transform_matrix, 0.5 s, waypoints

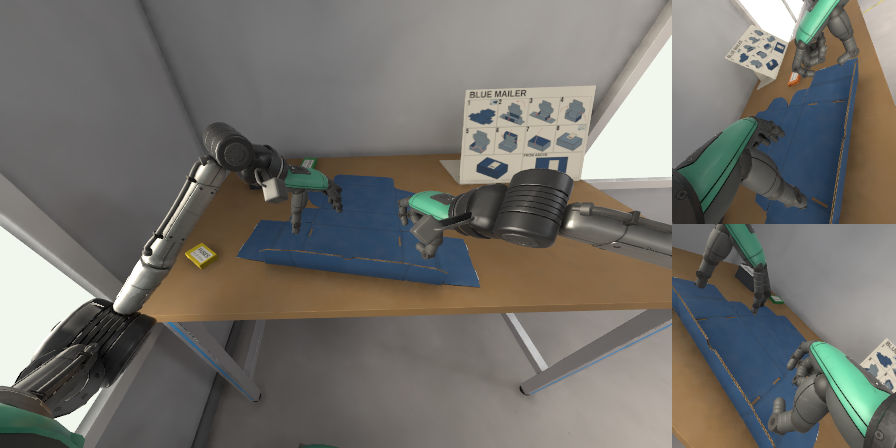R 493 -63 110, 19 11 -98, 87 44 22, 28, tips 16 17 107, 16 77 108, 6 44 74, -10 40 66, -21 39 59. L 514 131 121, 13 -3 -99, -69 71 -11, 90, tips 15 6 125, 21 -99 125, 4 -99 126, -13 -100 122, -28 -98 106. Base. Camera 155 16 419, 74 15 -65, 18 -98 -3
right matrix: -0.453 0.870 0.193 0.493 0.892 0.440 0.108 -0.063 0.009 0.221 -0.975 0.110; gripper: 0.028; thumb: 0.016 0.017 0.107; index: 0.016 0.077 0.108; middle: 0.006 0.044 0.074; ring: -0.010 0.040 0.066; little: -0.021 0.039 0.059
left matrix: -0.709 -0.694 0.125 0.514 -0.702 0.712 -0.027 0.131 -0.071 -0.107 -0.992 0.121; gripper: 0.090; thumb: 0.015 0.006 0.125; index: 0.021 -0.099 0.125; middle: 0.004 -0.099 0.126; ring: -0.013 -0.100 0.122; little: -0.028 -0.098 0.106
base: 0.000 0.000 0.000

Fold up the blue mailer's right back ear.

right matrix: -0.615 0.761 0.207 0.531 0.789 0.590 0.173 -0.086 0.010 0.270 -0.963 0.116; thumb: 0.016 0.017 0.106
left matrix: -0.952 -0.285 0.109 0.575 -0.287 0.958 -0.003 0.109 -0.103 -0.034 -0.994 0.121; gripper: 0.089; middle: 0.004 -0.098 0.126; ring: -0.012 -0.099 0.122; little: -0.028 -0.100 0.105
